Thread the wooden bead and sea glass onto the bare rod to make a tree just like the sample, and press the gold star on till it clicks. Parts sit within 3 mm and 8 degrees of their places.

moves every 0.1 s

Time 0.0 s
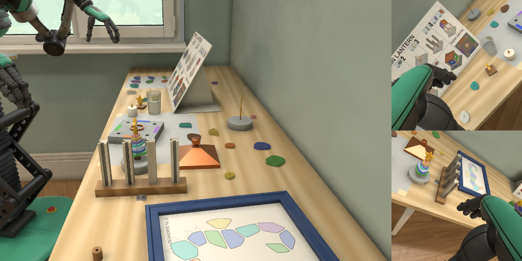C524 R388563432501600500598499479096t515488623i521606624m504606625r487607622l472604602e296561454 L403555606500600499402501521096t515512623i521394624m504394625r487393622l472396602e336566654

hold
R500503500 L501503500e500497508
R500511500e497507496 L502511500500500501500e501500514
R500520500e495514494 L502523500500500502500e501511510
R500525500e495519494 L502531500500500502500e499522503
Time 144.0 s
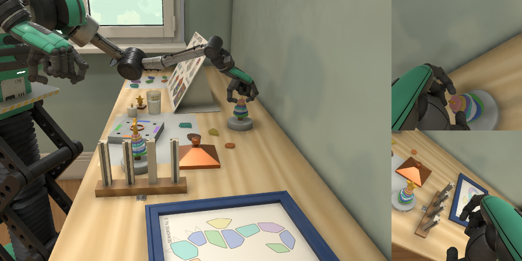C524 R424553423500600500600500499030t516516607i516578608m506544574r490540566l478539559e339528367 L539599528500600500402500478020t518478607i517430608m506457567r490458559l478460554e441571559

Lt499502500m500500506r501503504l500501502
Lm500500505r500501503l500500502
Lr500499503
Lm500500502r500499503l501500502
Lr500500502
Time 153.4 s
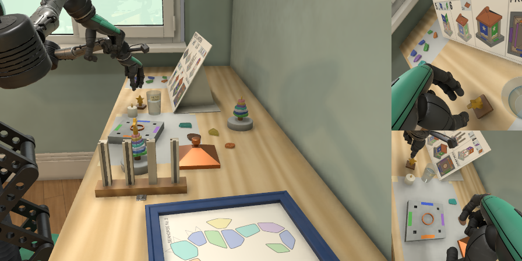C524 R433553486500600500565500576030t516516607i516578608m506544574r490540566l478539559e422528385 L440597578500600500470500405026t515473624i524433625m506432625r490460566l479461560e354567582

L508508506500493499500t500494499i500503500m500502500r500500498l500500498
L509513505500493500500t500499500i500501500m500501500r499500500l501500500
L506518503500496500500t500502500m500501500
L503518502i500499500r500500501l500500501
L500516501500499500500e498502500
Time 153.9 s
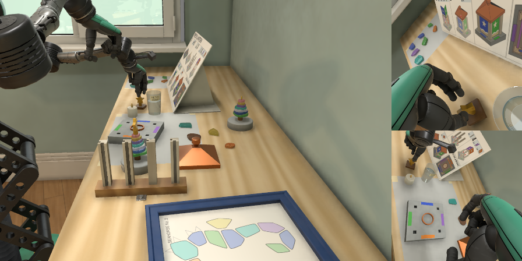C524 R433553486500600500565500576030t516516607i516578608m506544574r490540566l478539559e422528385 L444605580500600500477500403024t515473624i524434625m506433625r490460566l479461560e356568579

L499513500
L500511500
L500507500
hold
hold
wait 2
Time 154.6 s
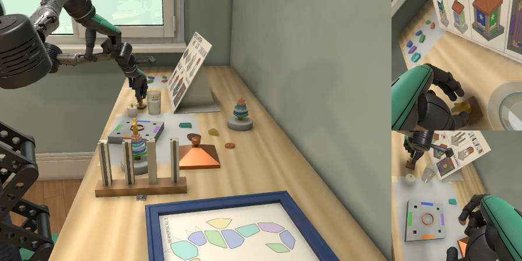C524 R433553486500600500565500576030t516516607i516578608m506544574r490540566l478539559e422528385 L443609580500600500478500402024t515473624i524434625m506433625r490460566l478461560e356569579

hold
L500501499t500498500i500502500m500502500
Lt500496500i500505500m500504500
Lt500496500m500504500
Lt500496500i500505500m500504500
Lt500497500i500505500m500504500
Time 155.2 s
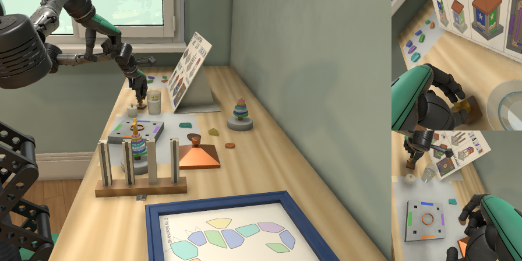C524 R433553486500600500565500576030t516516607i516578608m506544574r490540566l478539559e422528385 L443609580500600500478500402014t515468624i524440625m506438625r490460566l478461560e355569579

Lt500497500i500505500m500504500
Lt500496500i500505500m500504500
Li500505500m500504500
Lt500496500i500506500m500504500
L500499500501500500500t500501500i500501500m500505500
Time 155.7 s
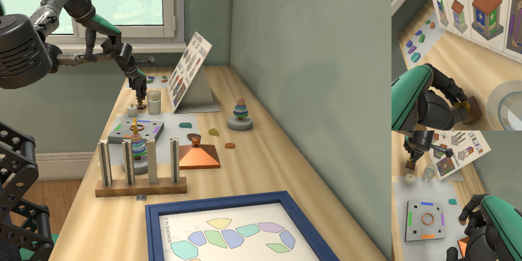C524 R433553486500600500565500576030t516516607i516578608m506544574r490540566l478539559e422528385 L443609580500600500478500402005t515466625i524446626m506444626r490460566l478461560e356569579

Lt500496499i499502499m500501499
Lt501491497i499503498m500502498r500500498l501500498
Lt501486496i499506498m500502498r500500497
Lt501488496m500504498r500500497l501500497
Lm499505498r500500497
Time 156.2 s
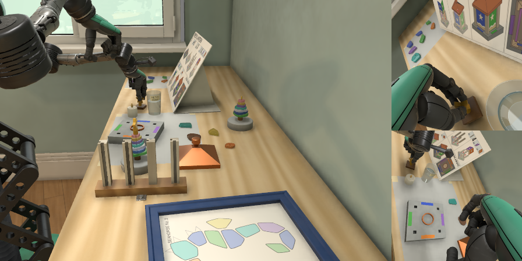C524 R433553486500600500565500576030t516516607i516578608m506544574r490540566l478539559e422528385 L444609580500600501478501402004t515464624i524446626m507444625r490460563l479461557e356569579

Li498507497r500500497l501500497
Lr500500497
hold
Lm500505498r500500497l500500498
hold
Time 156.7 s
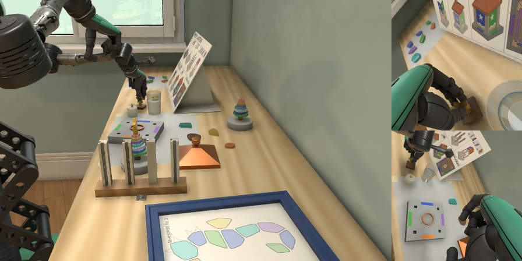C524 R433553486500600500565500576030t516516607i516578608m506544574r490540566l478539559e422528385 L444609580500600501478501402004t515464624i524447625m506444625r491460559l479461553e356569579

hold
L499495500r499499498l500499499
L499489500
L500480500
L500473501500501500500t502489497r500498499l500499499
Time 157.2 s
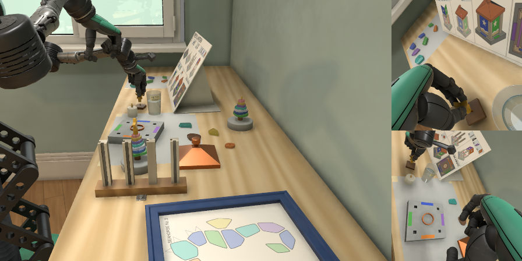C524 R433553486500600500565500576030t516516607i516578608m506544574r490540566l478539559e422528385 L443603580500600501478501403004t515464624i524447625m506444625r490459557l479460552e356568579

L502463505499507500500
L503457509499513500500
L504457511500516500500e497481517
L505462512500518500500e496481517
L505464513500519500500e495482516
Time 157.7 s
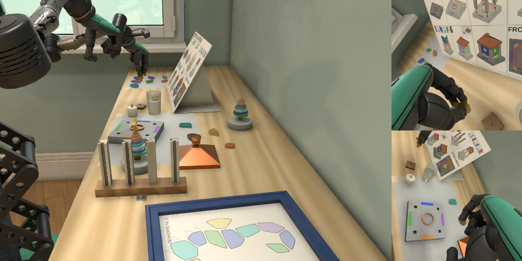C524 R433553486500600500565500576030t516516607i516578608m506544574r490540566l478539559e422528385 L445583585500600500453500411004t515464624i524447625m506444625r490458556l478459551e355560586

L505465513500519500500
L505464513499519500500
L505464513499519500500
L505464513500519500500
L505464513500519500500
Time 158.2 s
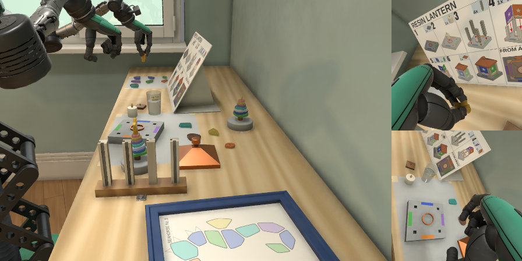C524 R433553486500600500565500576030t516516607i516578608m506544574r490540566l478539559e422528385 L448564591500600500426500433004t515464624i524447625m506444625r490458556l478459551e354552592

L505466512499519500500
L504469511499517500500
L503475509500513499500
L502482506500509499500
L501490503
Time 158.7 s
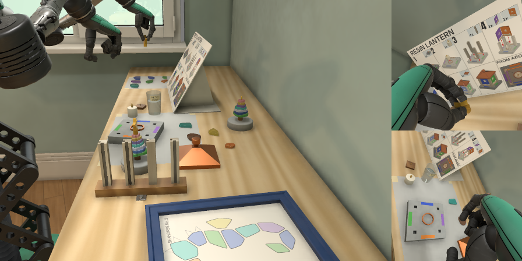C524 R433553486500600500565500576030t516516607i516578608m506544574r490540566l478539559e422528385 L450551596500600500412500453004t515464624i524447625m506444625r490458556l478459551e355545595

hold
L500500500500500500500
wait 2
B502500493
B507499479
L501500499 B512499463
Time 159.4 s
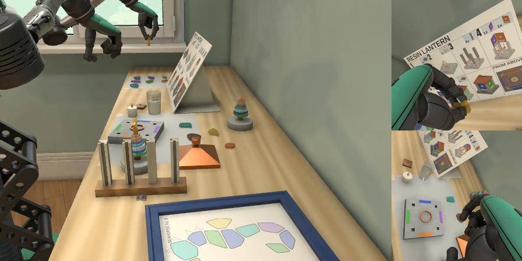C524 R435552483500600500568500574030t516516607i516578608m506544574r490540566l478539559e421528383 L456550592501600500410501457004t515464624i524447625m506444625r490458556l478459551e359545595

B516498450
B519498439
B522497431
B523497427
B523497426
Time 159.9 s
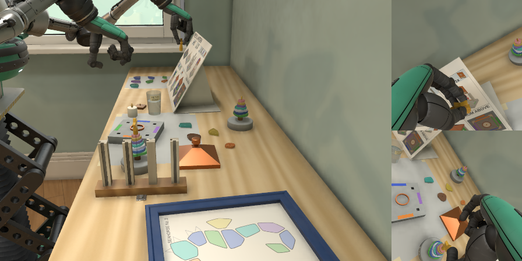C524 R444553462500600500583500556030t516516607i516578608m506544574r490540566l478539559e407528369 L490551563500600500402500479004t515464624i524447625m506444625r490458556l478459551e394545589

B522497428
B520498435
B517498445
B513499458
B509499473
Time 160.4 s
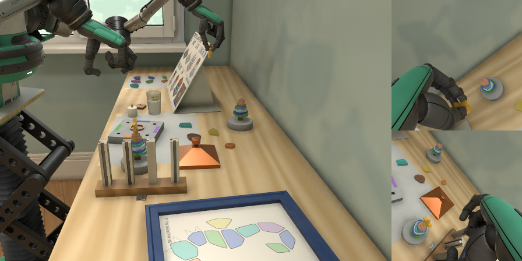C524 R447553443500600500593500538030t516516607i516578608m506544574r490540566l478539559e391528359 L512551533500600500400500499004t515464624i524447625m506444625r490458556l478459551e426545576

B504500488
hold
hold
hold
hold
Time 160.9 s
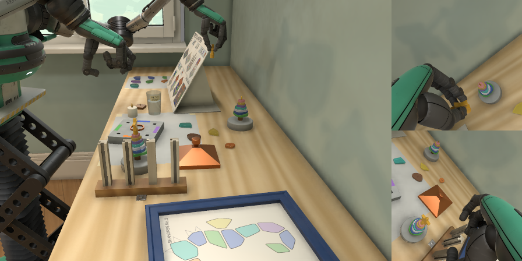C524 R447552442500600500593500537030t516516607i516578608m506544574r490540566l478539559e389528358 L513551531500600500400500500004t515464624i524447625m506444625r490458556l478459551e429545574

hold
L509510500
L519520501
L528531501
L534537501
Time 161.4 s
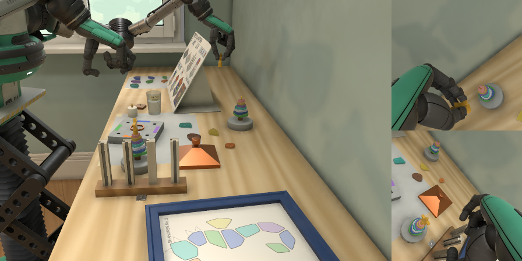C524 R447552442500600500593500537030t516516607i516578608m506544574r490540566l478539559e389528358 L522560531500600500400500500004t515464624i524447625m506444625r490458556l478459551e430546571

L536539501
L534537501
L526529501
L518520501
L510509501
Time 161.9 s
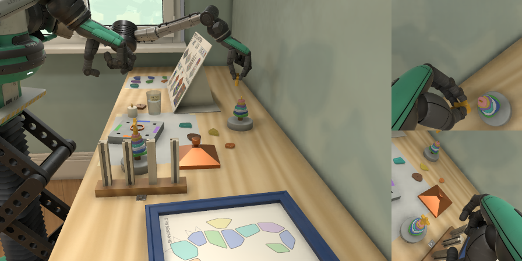C524 R447553442500600500593500537030t516516607i516578608m506544574r490540566l478539559e389528358 L536576532499600500400499500004t515464624i524447625m506444625r490458556l478459551e434547562

L503503500
L500500500
hold
hold
hold
L505505493501500499500
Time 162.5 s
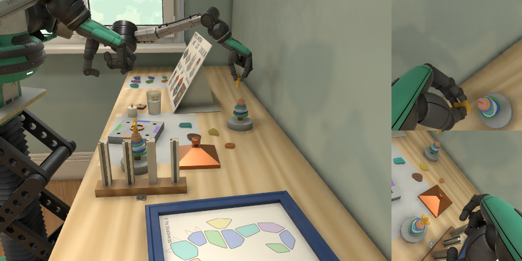C524 R447553442500600500593500537030t516516607i516578608m506544574r490540566l478539559e389528358 L537576532500600500400500500004t515464624i524447625m506444625r490458556l478459551e434547561

L509510486501500498500
L508513486501500498500
L505513493
L502509497500500499500
hold
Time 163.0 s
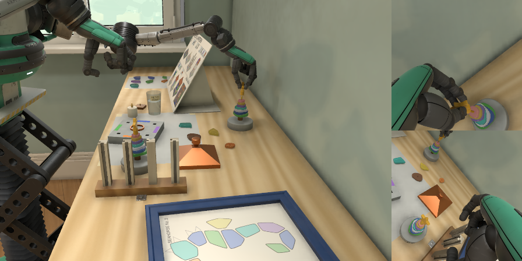C524 R447553442500600500593500537030t516516607i516578608m506544574r490540566l478539559e389528358 L540582527502600501400502500004t515464624i524447625m506444625r490458556l478459551e436548557

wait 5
L500499500
hold
hold
hold
hold
L499501500
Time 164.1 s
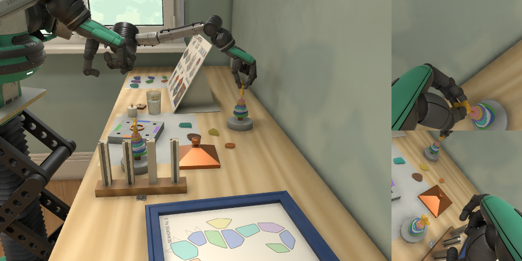C524 R447553442500600500593500537030t516516607i516578608m506544574r490540566l478539559e389528358 L540582527503600501400503500004t515464624i524447625m506444625r490458556l478459551e436548557

L499503500
L499504500
L500504500
L500504500
L500505500
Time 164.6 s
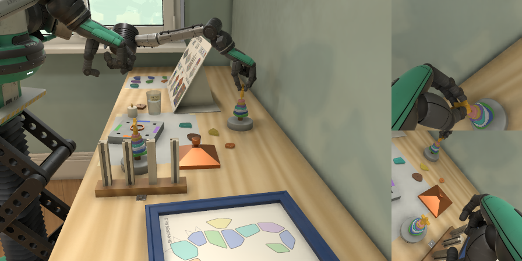C524 R447553442500600500593500537030t516516607i516578608m506544574r490540566l478539559e389528358 L540584527503600501400503500004t515464624i524447625m506444625r490458556l478459551e435549557

L499505500
L499505500
L500505500
L500505500
L500505500
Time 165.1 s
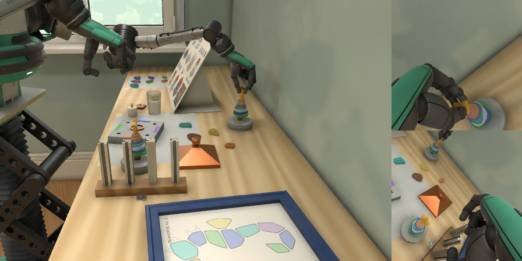C524 R447552442500600500593500537030t516516607i516578608m506544574r490540566l478539559e389528358 L539586527503600501400503500003t515464624i524447625m506445625r490458556l478459551e435550556

L500500500
hold
hold
hold
hold
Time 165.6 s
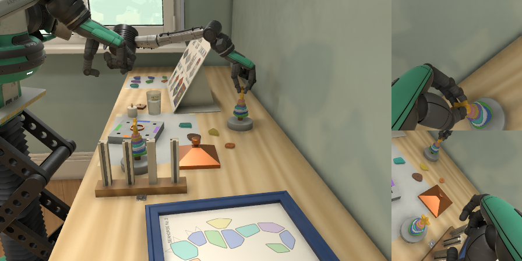C524 R447553442500600500593500537030t516516607i516578608m506544574r490540566l478539559e389528358 L539586527503600501400503500004t515464624i524447625m506445625r490458556l478459551e435550556

hold
Lt503487496r500499500l500499500
Lt504480492i497510496m500508495
Lt504474489i497512495m499511494
L500501499
L500503499i497514494
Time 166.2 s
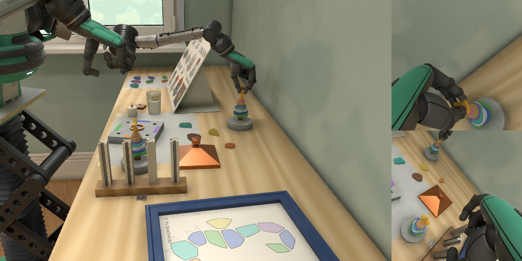C524 R447553442500600500593500537030t516516607i516578608m506544574r490540566l478539559e389528358 L539586527503600501400503500002t515463624i524447626m505445624r490457556l478458551e435550556

L500505500
L500506500
L500507500
L500509500
L500510500
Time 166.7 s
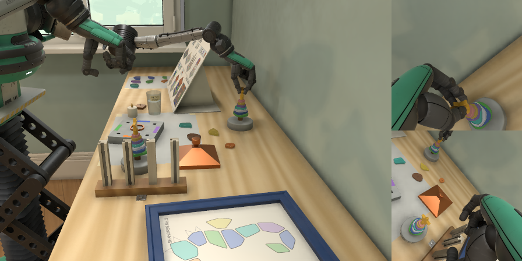C524 R446552442500600500593500537030t516516607i516578608m506544574r490540566l478539559e389528358 L539586526504600501400504500002t515463624i525447625m505445624r490457556l478458551e435550556

L500512500
L500513500
L500513501500500501500
L500514501
Lt503476490i496513495
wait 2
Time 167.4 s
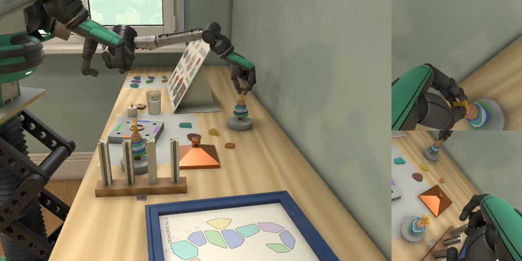C524 R446552442500600500593500537030t516516607i516578608m506544574r490540566l478539559e389528358 L540586526504600500400504500002t515464624i525447626m505446624r490457556l478458551e435551556

hold
L500512501
L500510501
L500508501
L500507501
L500505501
L500503501
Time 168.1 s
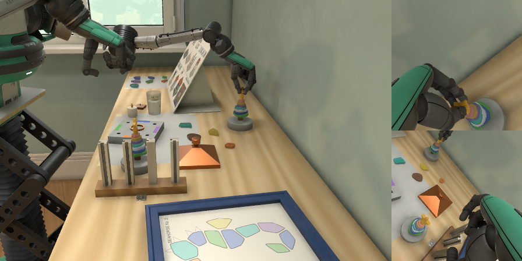C524 R446552442500600500593500537030t516516607i516578608m506544574r490540566l478539559e389528358 L539586526503600500400503500002t515464624i525447626m505445624r490457556l478458551e435550556

L500502500
L500500500
L501499500
L501498500
hold
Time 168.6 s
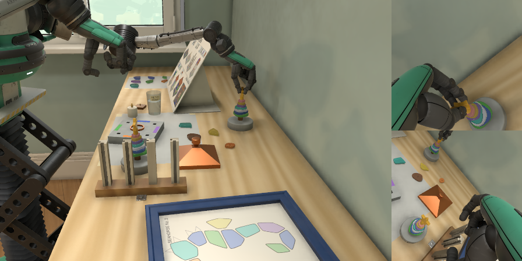C524 R447552442500600500593500537030t516516607i516578608m506544574r490540566l478539559e389528358 L540586527503600501400503500002t515464624i525447626m505445624r490457556l478458551e435550556

L500498499
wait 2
L500498500t502483494i497508497m500507497
Lt500496499i499502499m500502499
Lt500501500i500499500m500499500
Lt500501500i501499500m500499500
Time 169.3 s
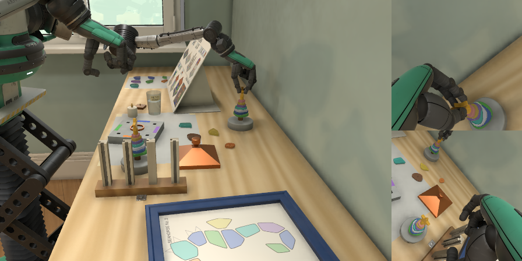C524 R447552442500600500593500537030t516516607i516578608m506544574r490540566l478539559e389528358 L540586527503600500400503500006t514466625i525446626m505444625r490457556l478458551e435550556

Lt500501500i500498500m500498500
Lt500501500i500497500m500497500
Lt501506500i500491500m500493500r500501502l500501501
Lt501508499i500489499m501492500r500502504l501502505
Lt500505500i499491500r500501503l500501503
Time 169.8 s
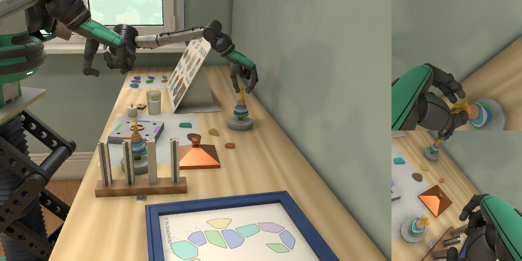C524 R447553442500600500593500537030t516516607i516578608m506544574r490540566l478539559e389528358 L540585526503600501400503500022t515473624i525436625m505436625r490459559l478460554e435550556

Lt500501500i499496500r500501506l501502503
Ll501502503
Lm500499500r500501505
Lr500500502
Lr500500502l500500501
Ll500500501
hold
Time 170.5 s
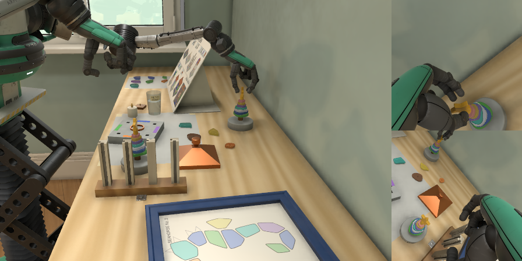C524 R447553442500600500593500537030t516516607i516578608m506544574r490540566l478539559e389528358 L540585527503600501400503500024t515473624i524434626m506434625r490460566l479462559e435550556

Ll500499501
hold
L499500501
hold
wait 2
L500490500
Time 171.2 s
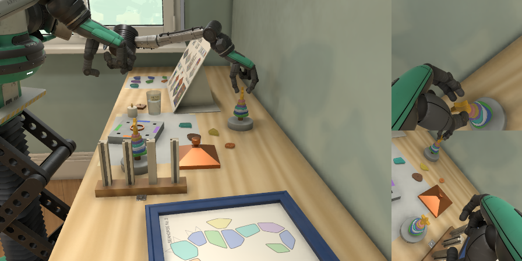C524 R447553442500600500593500537030t516516607i516578608m506544574r490540566l478539559e389528358 L539585527503600501400503500024t515473624i524434626m506434625r490460566l479461559e435550556

L500478500
L500467500
L500462500
L500460500
L499464500
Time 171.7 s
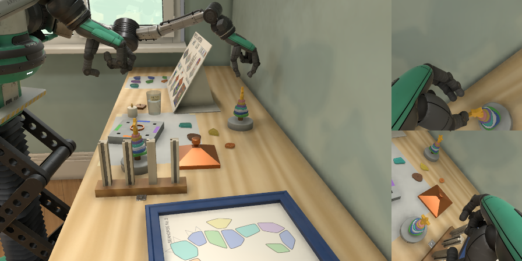C524 R447553442500600500593500537030t516516607i516578608m506544574r490540566l478539559e389528358 L540569527503600501400503500024t515473624i524434626m506434625r490460566l479461559e437544556

L499472500
L500480499
L500489500
L500496500
hold
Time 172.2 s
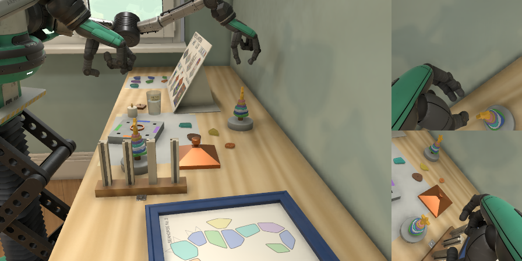C524 R447553442500600500593500537030t516516607i516578608m506544574r490540566l478539559e389528358 L539560527503600501400503500024t515473624i524434626m506434625r490460566l479461559e438540556

hold
hold
hold
hold
hold
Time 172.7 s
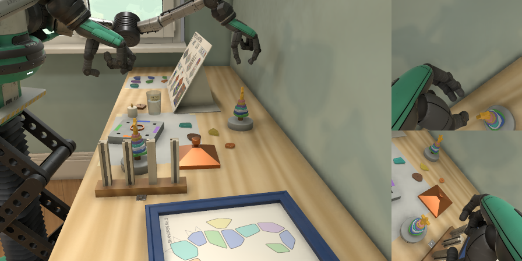C524 R447553442500600500593500537030t516516607i516578608m506544574r490540566l478539559e389528358 L539560527503600501400503500024t515473624i524434626m506434625r490460566l479461559e438540556

hold
hold
hold
hold
hold
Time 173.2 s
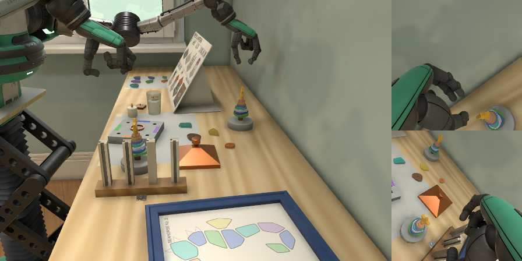C524 R447553442500600500593500537030t516516607i516578608m506544574r490540566l478539559e389528358 L540560527503600501400503500024t515473624i524434626m506434625r490460566l479461559e438540556

done
